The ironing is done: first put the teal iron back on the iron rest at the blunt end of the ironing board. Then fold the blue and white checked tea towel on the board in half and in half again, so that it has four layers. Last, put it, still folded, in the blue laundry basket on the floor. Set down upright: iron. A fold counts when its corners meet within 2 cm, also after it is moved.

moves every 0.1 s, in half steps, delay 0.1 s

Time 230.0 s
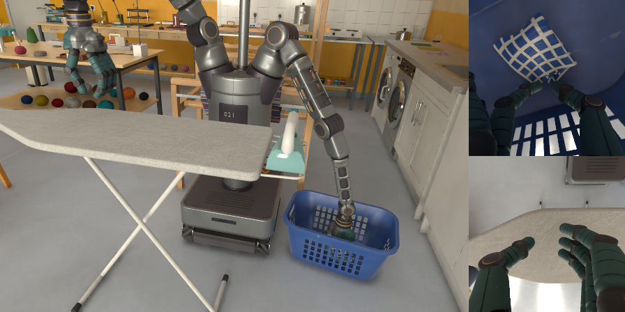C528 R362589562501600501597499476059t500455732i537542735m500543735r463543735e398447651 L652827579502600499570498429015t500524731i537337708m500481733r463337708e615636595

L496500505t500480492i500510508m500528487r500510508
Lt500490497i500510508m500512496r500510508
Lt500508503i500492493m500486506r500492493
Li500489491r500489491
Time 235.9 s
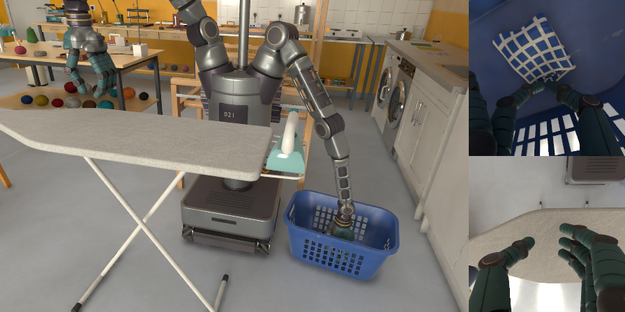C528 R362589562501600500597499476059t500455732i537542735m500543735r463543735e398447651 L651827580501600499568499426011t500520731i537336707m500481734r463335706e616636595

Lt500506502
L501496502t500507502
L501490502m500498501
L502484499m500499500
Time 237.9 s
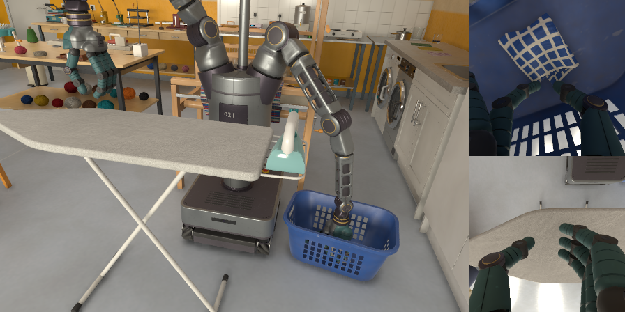C528 R362589562501600500597500476059t500455732i537542735m500543735r463543735e398447651 L650825581502600498568497426030t500530732i537336707m500472734r463336707e621631593

L500498500t500503500m500497500
L501498497
hold
hold
L500498500
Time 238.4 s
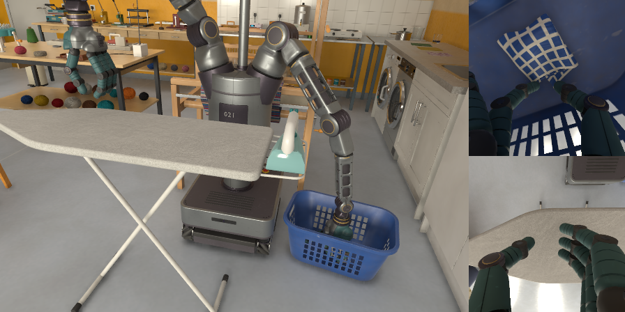C528 R362589562501600501597500476059t500455732i537542735m500543735r463543735e398447651 L650826581502600498568497426035t500533732i537336707m500470734r463336707e621631593

hold
hold
hold
L500502500
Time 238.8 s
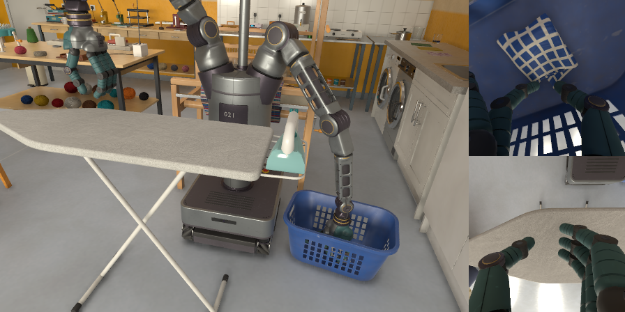C528 R362589562501600501597499476059t500455732i537542735m500543735r463543735e398447651 L650826581502600498568497426035t500533732i537336707m500469734r463336707e620631593

L500506500
hold
hold
hold
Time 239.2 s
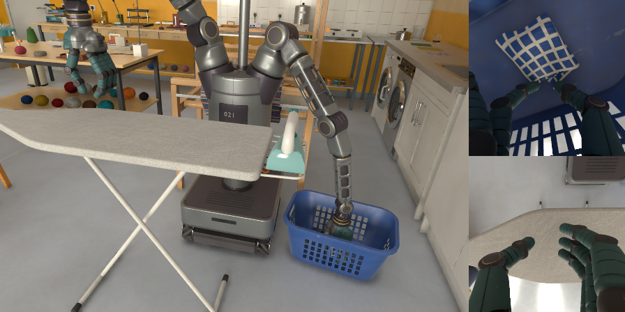C528 R362589562501600500597499476059t500455732i537542735m500543735r463543735e398447651 L650827581502600498568497426035t500533732i537336707m500470734r463336707e618633594

hold
L500498500
hold
L500500500m500499501
L500502500
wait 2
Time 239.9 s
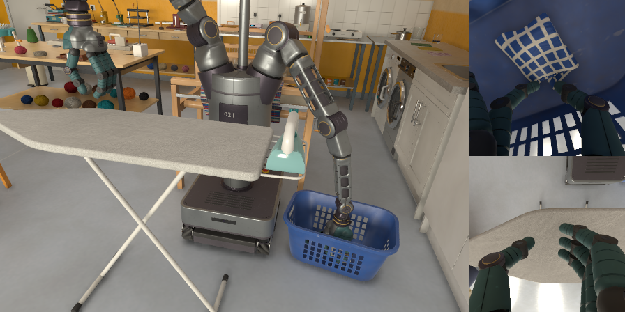C528 R362589562501600500597499476059t500455732i537542735m500543735r463543735e398447651 L650827581502600498568497426035t500533732i537336707m500469734r463336707e618634594

L498504501
hold
hold
hold
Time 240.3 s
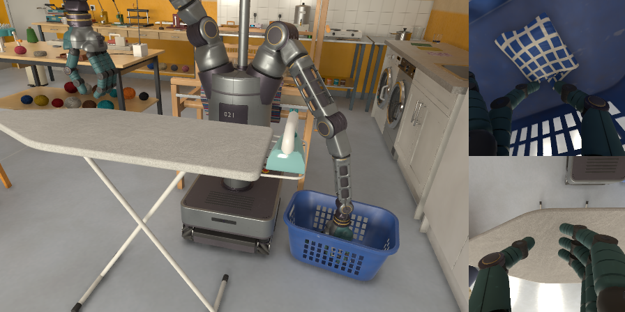C528 R362589562501600500597499476059t500455732i537542735m500543735r463543735e398447651 L650827581502600498568498426035t500533732i537336707m500470734r463336707e617634594

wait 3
Lm500499502
L498506501
hold
L500504500
L500504500m500498502
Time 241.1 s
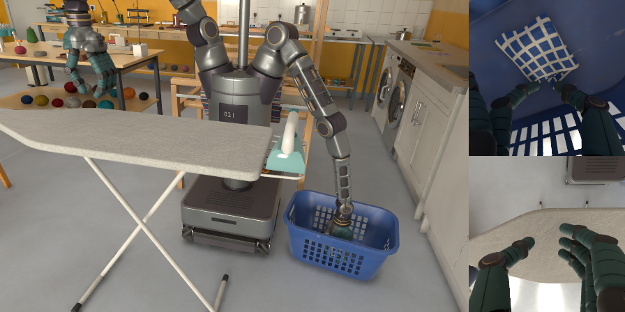C528 R362589562501600500597499476059t500455732i537542735m500543735r463543735e398447651 L650827581502600499568498426034t500533732i537336707m500470734r463336707e617634594

hold
Lm500498501
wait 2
L499506503498500501500
L498504501501500502500
L500504500501500502500m500497501
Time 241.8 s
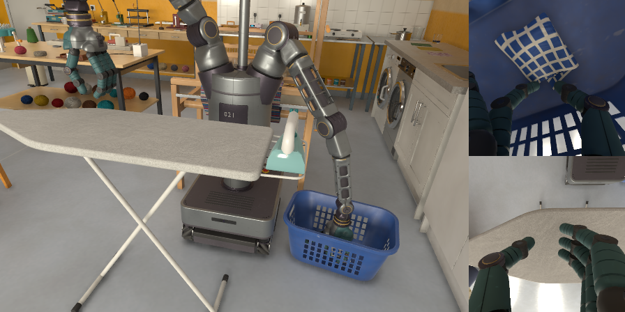C528 R362589562501600500597499476059t500455732i537542735m500543735r463543735e398447651 L650827581501600499568498426035t500533732i537336707m500470734r463336707e617634594

L500504500
hold
Lt500501500
hold
